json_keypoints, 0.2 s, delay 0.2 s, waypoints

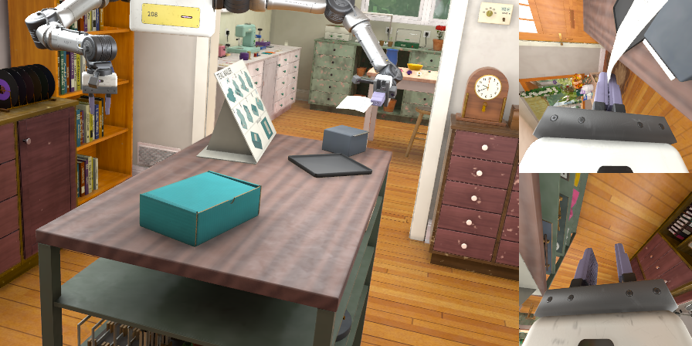R 596 -124 1006, 0 0 -100, 29 -96 0, 30. L 325 733 1046, 85 -37 -38, -34 15 -93, 0. Base. Camera 2217 302 1371, -95 3 -31, 0 100 8
{"right": {"points": [596.2, -123.8, 1125.8, 589.1, -99.5, 1005.8, 603.5, -147.8, 1005.7]}, "left": {"points": [223.0, 777.6, 1091.1, 321.2, 734.1, 1036.6, 328.1, 731.0, 1055.2]}, "base": [0.0, 0.0, 0.000]}

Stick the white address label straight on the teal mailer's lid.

{"right": {"points": [597.5, -125.0, 1126.6, 590.5, -99.2, 1006.9, 605.4, -147.4, 1006.3]}, "left": {"points": [224.6, 778.0, 1091.1, 322.8, 734.6, 1036.7, 329.7, 731.5, 1055.2]}, "base": [38.6, -12.6, 0.052]}
